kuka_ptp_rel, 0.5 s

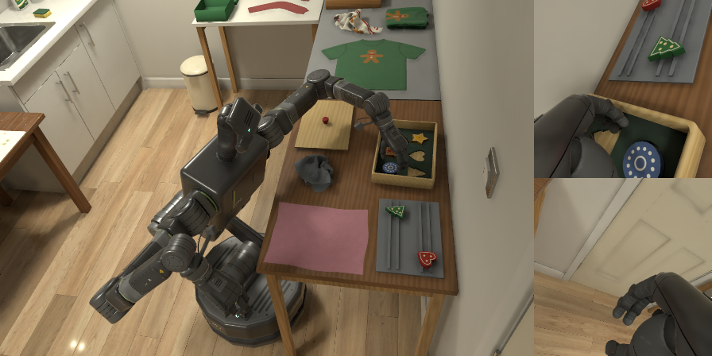R joints 134 91 -75 122 96 -95 28, 388 -389 190, 0 0 -100, 100 8 0, 25, tips 15 26 125, 24 67 126, 6 67 125, -10 40 66, -21 39 59. L joints 129 86 -103 109 93 -63 3, 497 399 60, 0 0 -100, -94 35 0, 69, tips 15 -5 125, 24 -88 125, 6 -88 125, -10 -41 64, -22 -40 58. Torso joints 126. Base. Camera 889 -725 1232, -47 52 -72, 82 55 -14

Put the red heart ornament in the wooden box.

R: PTP_REL {A1 0.92, A2 -0.12, A3 -0.37, A4 -0.10, A5 0.17, A6 -0.35, A7 0.06}
L: PTP_REL {A1 2.19, A2 -17.48, A3 -4.96, A4 -8.40, A5 5.88, A6 5.20, A7 -1.12}
L: GRIP(68.7)
L: SET_ring({ring_x 0.0, ring_y 0.0, ring_z 1.1})
L: SET_little({little_x 0.2, little_y 0.5, little_z 0.9})
SET_torso({t1 -1.4})
